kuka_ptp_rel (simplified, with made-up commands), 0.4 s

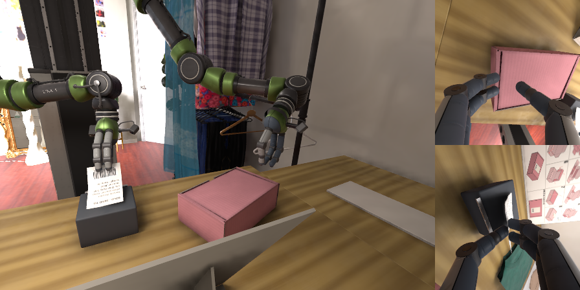R joints -57 -9 108 -12 -97 77, 380 5 933, 73 -28 -62, 57 -23 79, 0, tips 0 -6 145, 12 8 146, -12 7 146. L joints 32 32 56 55 -107 75, 587 391 939, 5 -31 -95, 17 -94 31, 25, tips 0 22 145, 12 -20 146, -12 -20 146. Torso joints 742. Base. Camera 950 -77 1174, -74 59 -32, 61 79 4

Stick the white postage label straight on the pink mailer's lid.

R: PTP_REL {A1 0.34, A2 0.61, A3 4.18, A4 -0.17, A5 -4.61, A6 -1.38}
L: GRIP(24.8)
